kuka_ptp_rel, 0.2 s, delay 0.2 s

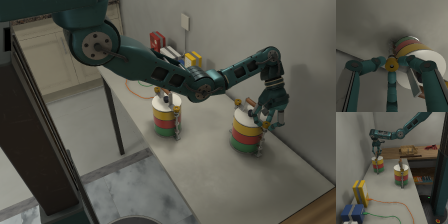R joints 0 45 56 -40 -98 -98, 609 -75 180, -1 0 -100, -1 100 0, 28, tips 0 -23 152, 20 11 152, -19 11 152. Torso joints 836. Base. Camera 8 -565 860, 30 69 -66, 90 -43 -4

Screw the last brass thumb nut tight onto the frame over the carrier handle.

PTP_REL {A1 0.48, A2 -1.32, A3 2.70, A4 2.72, A5 2.52, A6 -6.45}
GRIP(7.7)
SET_thumb({thumb_x 0.0, thumb_y 6.2, thumb_z -3.4})
SET_index({index_x -7.2, index_y -3.7, index_z -4.9})
SET_middle({middle_x 8.3, middle_y -4.7, middle_z -4.1})
